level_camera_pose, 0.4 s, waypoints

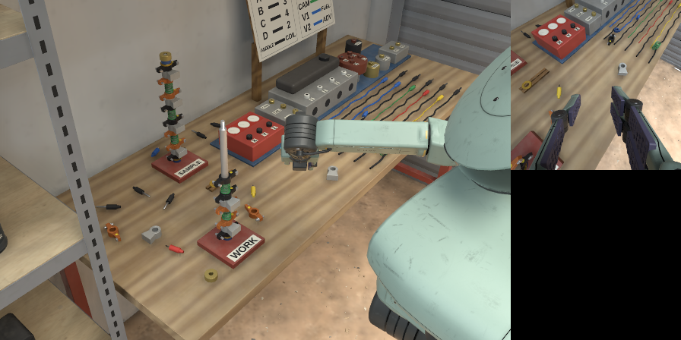R 111 766 1044, 7 75 66, 100 -3 -7, 45. Base. Camera 1674, 0 61 79, 100 0 0
R528692511507575566600497493045 B500500500

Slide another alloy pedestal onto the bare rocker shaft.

R549710542508575566599499489045
